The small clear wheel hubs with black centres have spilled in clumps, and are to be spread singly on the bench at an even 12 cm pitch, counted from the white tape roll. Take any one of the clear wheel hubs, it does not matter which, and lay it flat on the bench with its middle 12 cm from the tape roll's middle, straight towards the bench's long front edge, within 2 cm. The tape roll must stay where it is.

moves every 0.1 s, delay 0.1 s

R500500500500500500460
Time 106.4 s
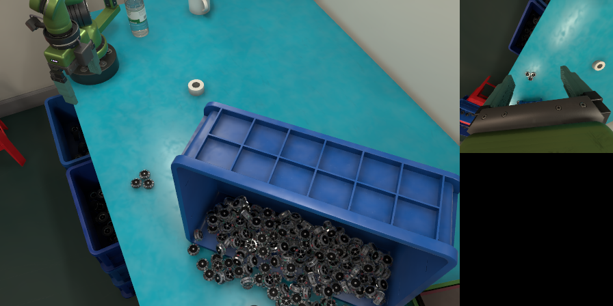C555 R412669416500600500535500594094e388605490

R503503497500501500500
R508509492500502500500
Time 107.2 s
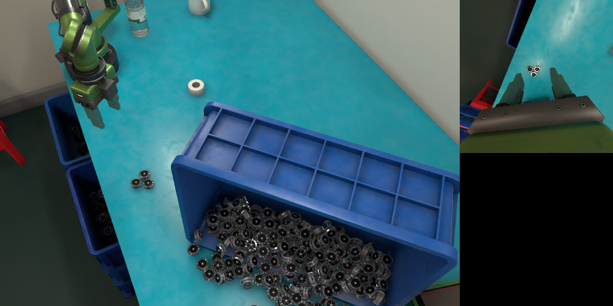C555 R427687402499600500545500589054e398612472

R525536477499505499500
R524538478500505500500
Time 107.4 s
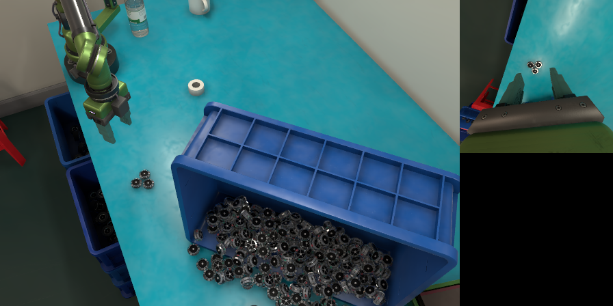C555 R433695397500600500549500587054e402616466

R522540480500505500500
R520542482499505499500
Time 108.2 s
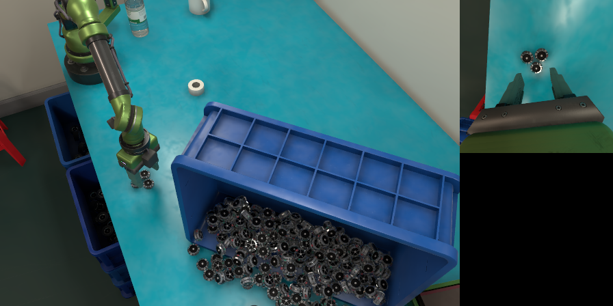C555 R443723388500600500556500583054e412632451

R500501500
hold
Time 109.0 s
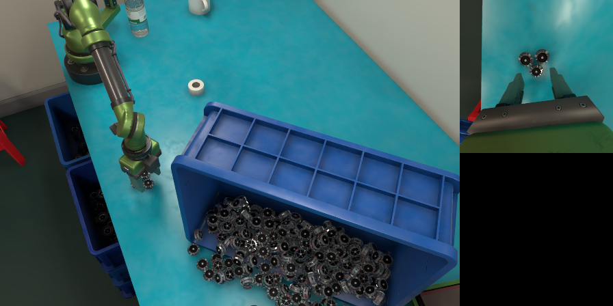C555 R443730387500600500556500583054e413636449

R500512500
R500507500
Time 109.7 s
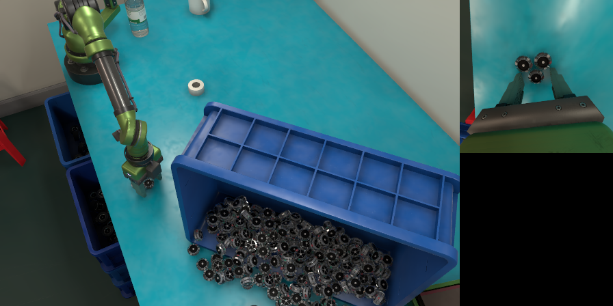C555 R443734388500600500556500583054e413637448

R500500500500500500460
R500500500500500500466
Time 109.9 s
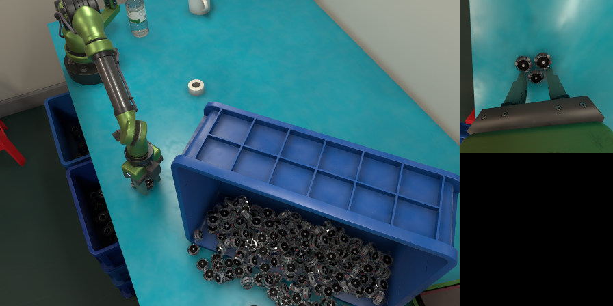C555 R443734388500600500556500583030e413637448

hold
hold
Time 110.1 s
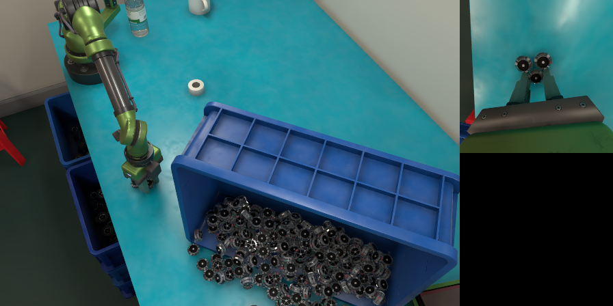C555 R443734388500600500556500583029e413637448

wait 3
R500489501
R500479504
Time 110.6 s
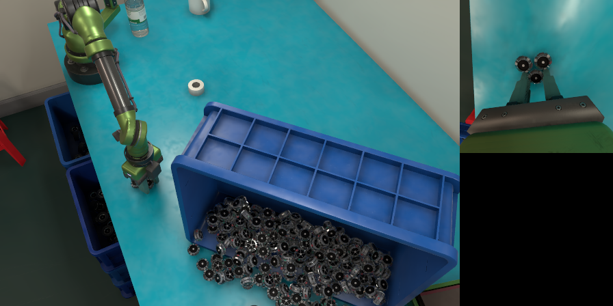C555 R443733388500600500556500583029e413636448

R500475510
R500478515
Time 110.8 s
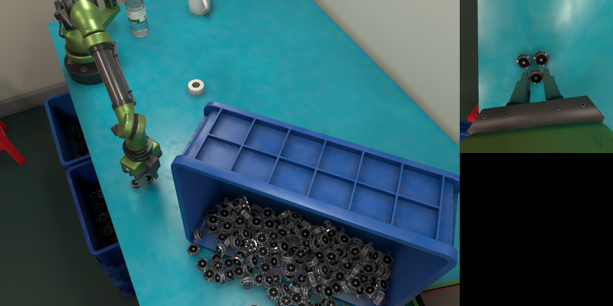C555 R443727390500600499556500583029e412633451

R500487511
hold
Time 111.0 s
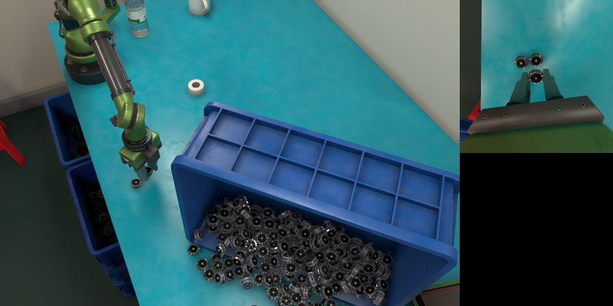C555 R443724392500600499556501583029e412630454

hold
hold
R500498510
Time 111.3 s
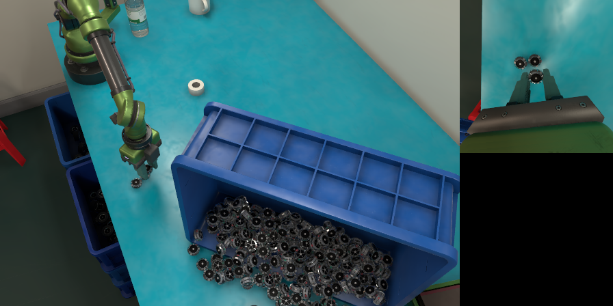C555 R443724392500600500556500583029e412630454

R500496521
R500494533
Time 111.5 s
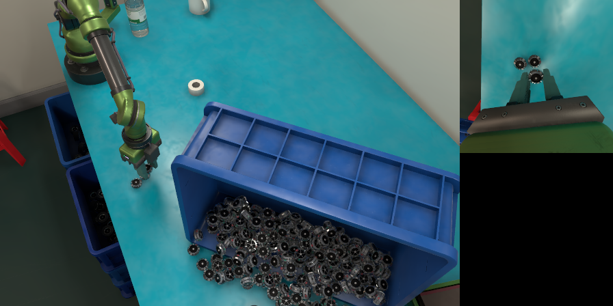C555 R443723396500600500556500583029e411627456

R500494544
R500494550
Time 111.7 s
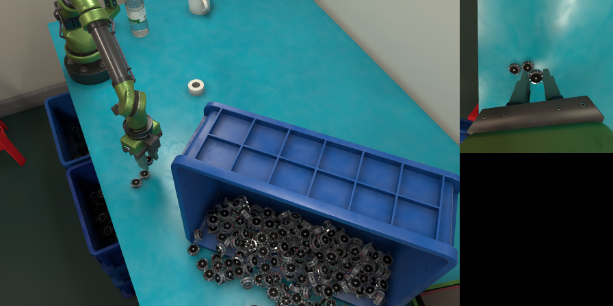C555 R443722401500600499556501583029e411624459

R500495552
R500497553
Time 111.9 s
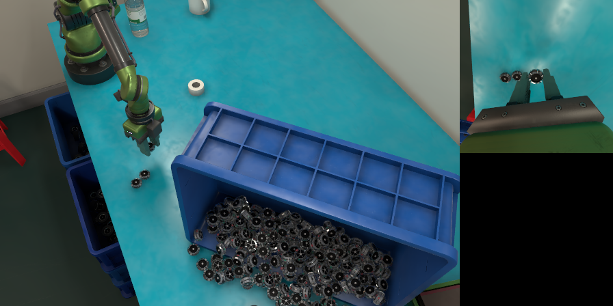C555 R444721412500600499556501583029e409619466

R500499553
R499501552
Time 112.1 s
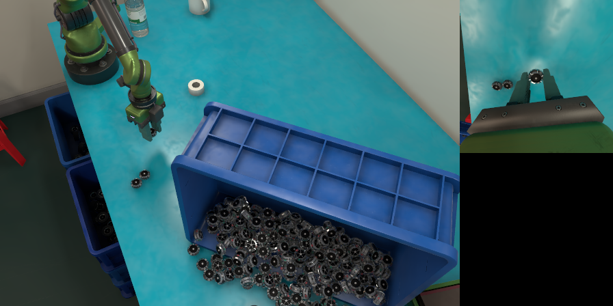C555 R444720424500600499556501583029e408614473

R499503552
R500506552
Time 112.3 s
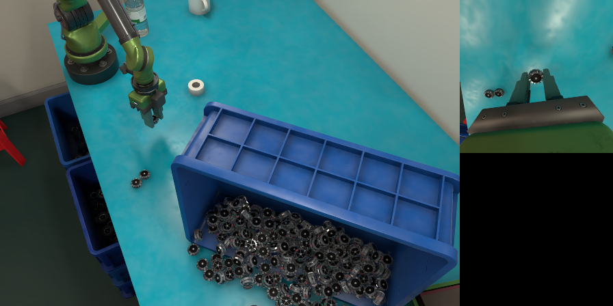C555 R444720435500600499556501583029e406611479

R500509549
R500514543
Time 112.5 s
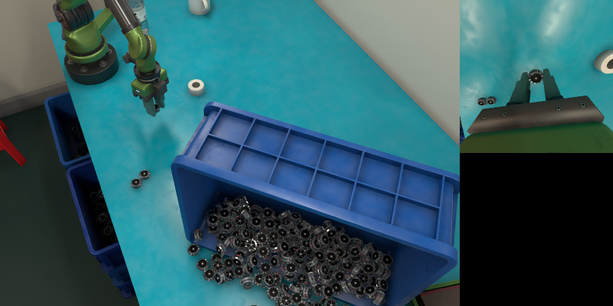C555 R444722450500600499556501583029e404608487

R500518535
R500520525
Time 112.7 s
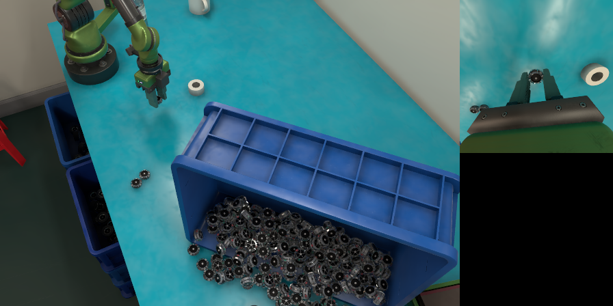C555 R444725457500600499556501583029e404608488

R500520515
R500516508
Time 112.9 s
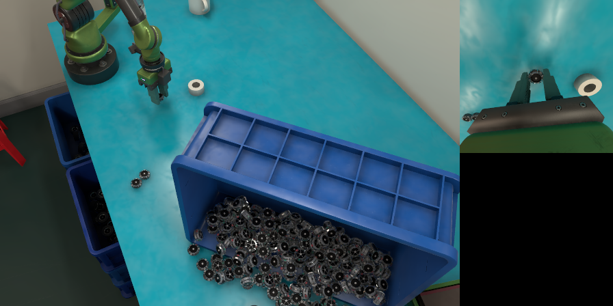C555 R444729462500600499556501583029e406609488

R500511503
R500506500
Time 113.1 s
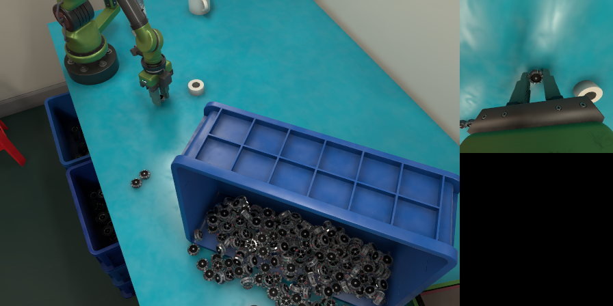C555 R444733464500600500556500583029e409610487

hold
R500500500
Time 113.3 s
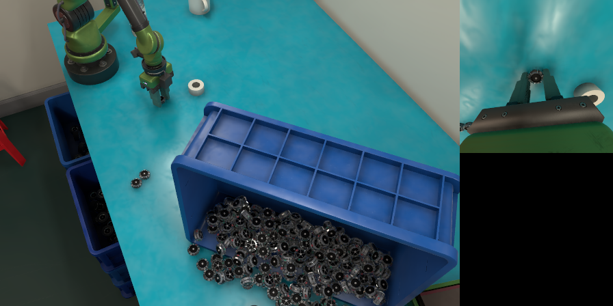C555 R444734465500600500556500583029e410610486

hold
R500500500500500500523
hold
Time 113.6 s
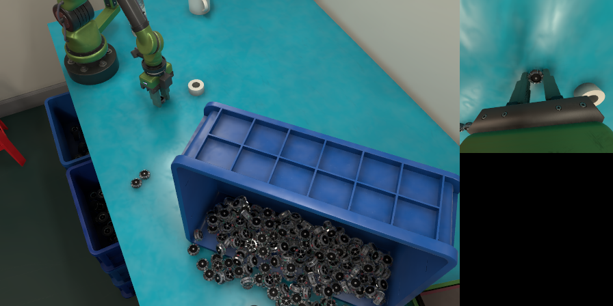C555 R444734465500600500556500583029e410610486

hold
hold
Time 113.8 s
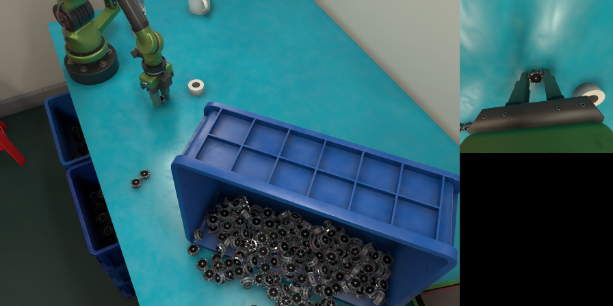C555 R444734465500600500556500583046e410610486

hold
hold
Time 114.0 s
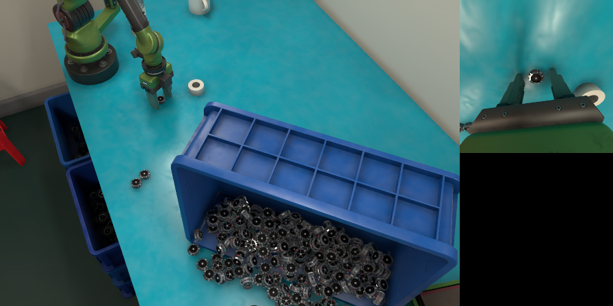C555 R444734465500600500556500583052e410610486

R500498500500500500540
R500491500500500500540
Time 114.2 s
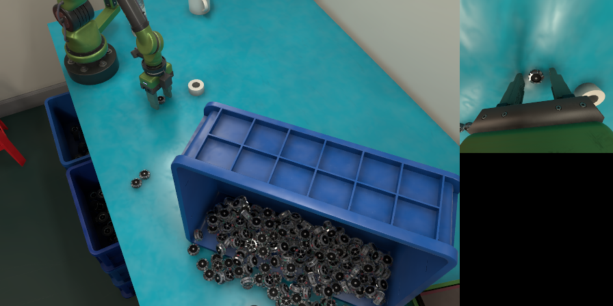C555 R444734465500600500556500583059e410610486

R500482500500500500528
R501471500
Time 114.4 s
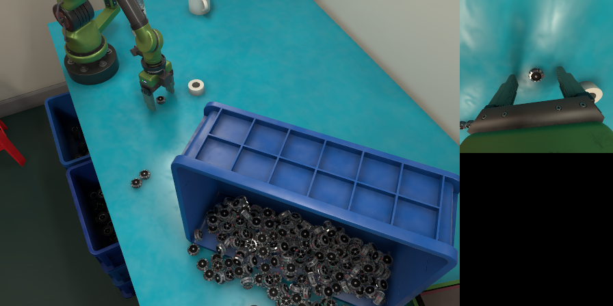C555 R444732465500600500556500583088e409610487

R501462500
R500456500
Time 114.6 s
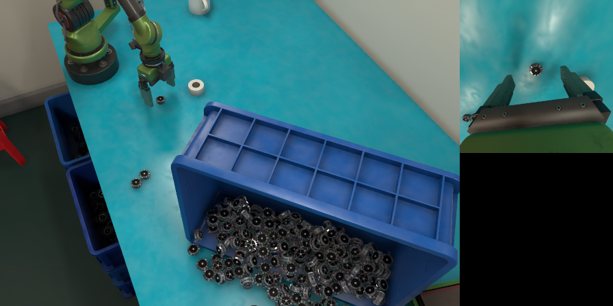C555 R444722465500600500556500583094e401606492

R499455500
R500463500
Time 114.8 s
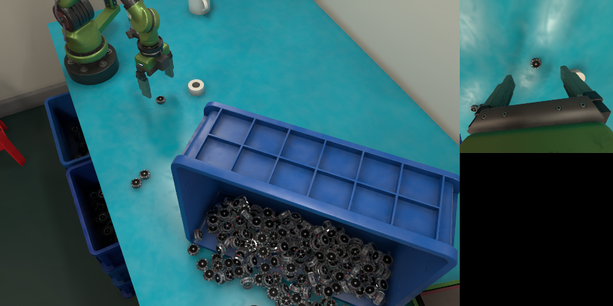C555 R444714465500600500556500583094e397605495

R500473499
R500485500
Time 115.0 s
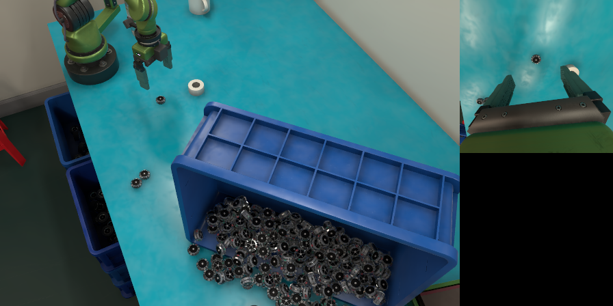C555 R444707465500600500556500583094e392604499

hold
hold
